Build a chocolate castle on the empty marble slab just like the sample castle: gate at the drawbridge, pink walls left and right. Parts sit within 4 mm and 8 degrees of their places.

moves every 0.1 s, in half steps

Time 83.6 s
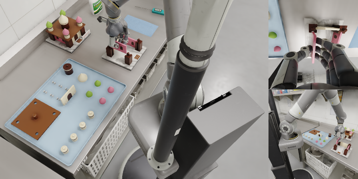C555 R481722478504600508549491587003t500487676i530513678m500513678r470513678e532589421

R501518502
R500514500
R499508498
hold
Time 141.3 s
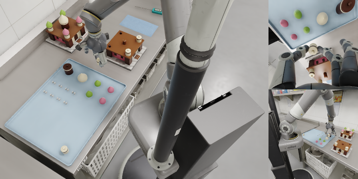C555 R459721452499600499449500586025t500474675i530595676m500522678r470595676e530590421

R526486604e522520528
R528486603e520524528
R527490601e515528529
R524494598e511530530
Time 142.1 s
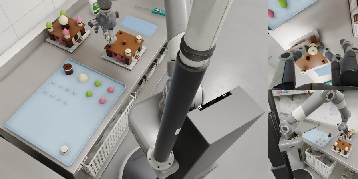C555 R468720486500600499449500586025t500474675i530595676m500522678r470595676e535601433

R500502503
hold
hold
R500510497502500499500
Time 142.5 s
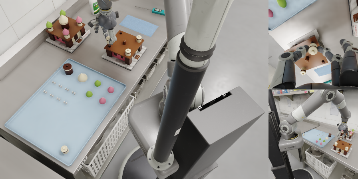C555 R468720486500600500449500586025t500474675i530595676m500522678r470595676e535602433

R500518497
R500522497
R500522500
R500520500
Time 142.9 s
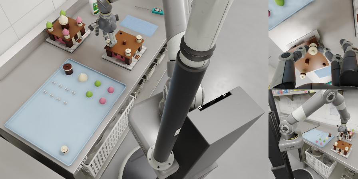C555 R468724486500600500449500586025t500474675i530595676m500522678r470595676e534603434

R500516500
R499514498
R500514500
R500510500
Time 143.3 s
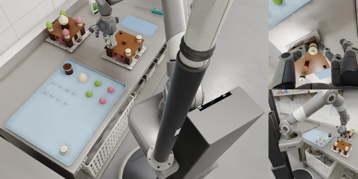C555 R468728486500600500449500586025t500474675i530595676m500522678r470595676e534605436

hold
hold
Rt500506498m500493498
Rt500502499m500497499
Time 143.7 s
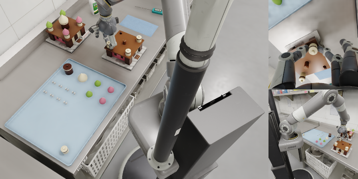C555 R468728486500600500449500586025t500475675i530595676m500523678r470595676e533605436

Rt500499500m500501500
Rt500497500m500502500
Rt500496500m500503500
hold
Rt500499500i500505497m500502500r500505497
Rt500499500i500517491r500516492
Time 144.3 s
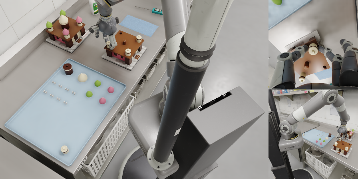C555 R468728486500600500449500586032t500471675i530596675m500526678r470596675e533605436

R500498500t500496500i500520488m500505500r500517491
R500486500t500495500i500516490m500505500r500519488
R500472497i500512491r500514490
R497458487i500509494r500510492
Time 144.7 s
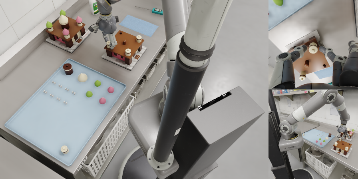C555 R468725486500600500449500586041t500467675i530617663m500531678r470619662e534603435

R492450473i500507495r500505495
R485454448i500504497r500503497
R479464422r500505496e501460463
R474476406r500503497e497462464
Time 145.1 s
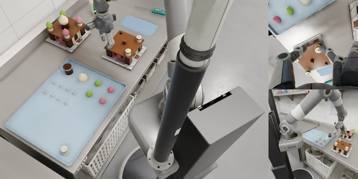C555 R464716475500600501449499586042t500466675i530624657m500532678r470621660e534595427

R473486401r500503497
R471496398
R471500398
R471502398
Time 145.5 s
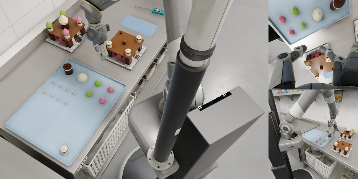C555 R458714453500600501449499586042t500466675i530625657m500532678r470624657e531587419

R471504398
R472508400
R472510400e477492477
R472512400
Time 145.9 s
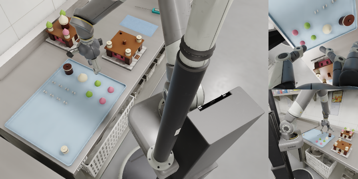C555 R451716430500600501449499586043t500466675i530624657m500532678r470624657e525584412

R472514400
R471514398
R472516400
R473516401
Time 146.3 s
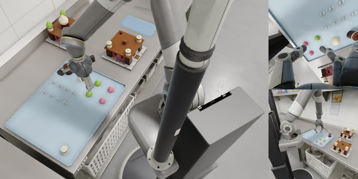C555 R445719408500600501449500586043t500466675i530624657m500532678r470624657e517583406

R473518401
R472520400e454510483
R472520400e452512484
R473520401
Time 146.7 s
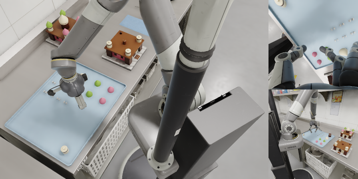C555 R439723389500600501449500586043t500466675i530624657m500532678r470624657e506584402

R473522401
R472524400
R472524400
R473526404
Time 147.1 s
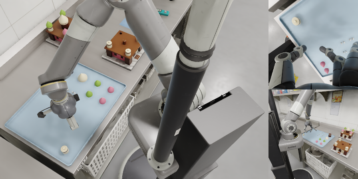C555 R432729364501600501449500586043t500466675i530624657m500532678r470624657e493588394

R473528404
R474530409
R477528419e448532467
R485526443e463526479
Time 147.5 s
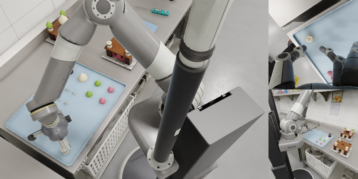C555 R427735346501600501449500586043t500466675i530624657m500532678r470624657e480595386

R492520468e478518485
R497510487e489508493
Re499500498
hold
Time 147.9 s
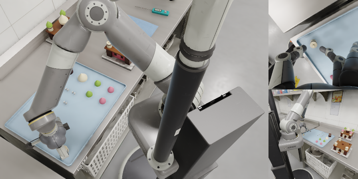C555 R425738340500600501449500586043t500466675i530624657m500532678r470624657e477597383

hold
hold
hold
R498510501
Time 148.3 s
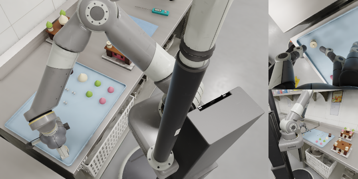C555 R425738340500600500449500586043t500466675i530624657m500532678r470624657e477597383

R500522503
R500538503
R500546500
R499540498498500501500
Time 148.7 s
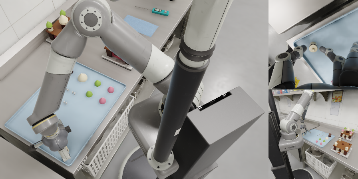C555 R425747340500600500449500586043t500466675i530624657m500532678r470624657e473601383

R500526500
R501512502
hold
hold
Rt500503500m500496500
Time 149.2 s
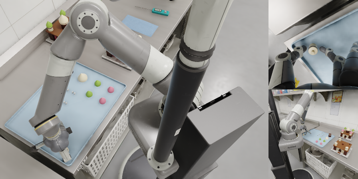C555 R425749340500600500449500586043t500466675i530624657m500532678r470624657e471603382

Rt500511500m500488500
hold
Rt500501500m500498499
Rt500503499i500499501m500495498r500498502
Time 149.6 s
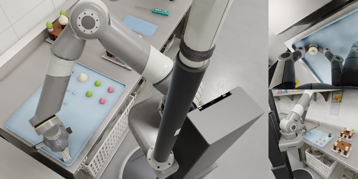C555 R425749340500600500449500586027t500473676i530624657m500523678r470624657e471603382

Rt500505498i500495505m500490496r500493506
Rt500507498i500491508m500489497
Rt500507498i500492507r500492506
Ri500492506r500492506
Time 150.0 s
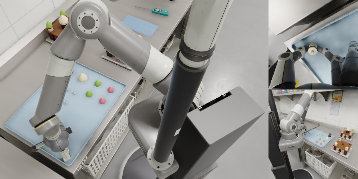C555 R425749340500600500449500586025t500473675i530618663m500521677r470618662e471603382

Rt500507498i500492506r500492506
Rr500492505
R502496499i500498501r500492505
R500486500r500492505
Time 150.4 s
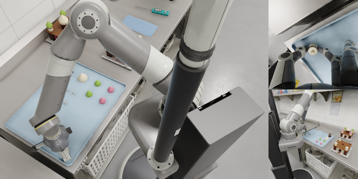C555 R425749340500600500449500586024t500474675i530609670m500521677r470608670e471603382

R502474506r500492505
R509462524500504500500i500497502
R516454546500508500500i500495503
R524456573500512500500
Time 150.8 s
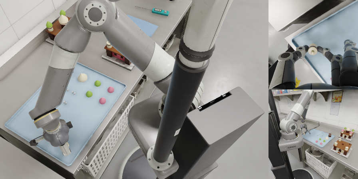C555 R427741345499600500451500587024t500474675i530605672m500521677r470599675e478597385

R530460589499514498500
R532466595499516498500e563470550
R531470598502518499500i500498501m500490497e562472546
R533472599502518499500e560474537
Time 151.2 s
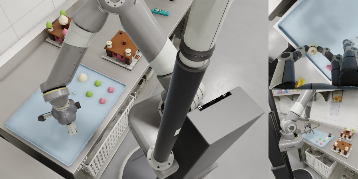C555 R433734363499600500461500592024t500474675i530603673m500521677r470599675e492590395

R533474599499516498500
R534476601499516498500
R534478601502518499500i500498501
R533480599502518499500
